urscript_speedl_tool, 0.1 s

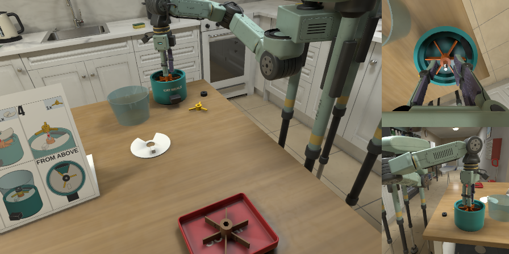R -125 353 953, 0 100 0, 18 0 98, 37. Base. Camera 481, -4 56 83, 100 7 0

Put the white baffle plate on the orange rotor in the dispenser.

speedl(in_tool([0.002, -0.018, -0.160, 0.02, 0.01, 0.09]), a=5)
rq_move(176)
set_base([0.000, 0.000, 0.00])
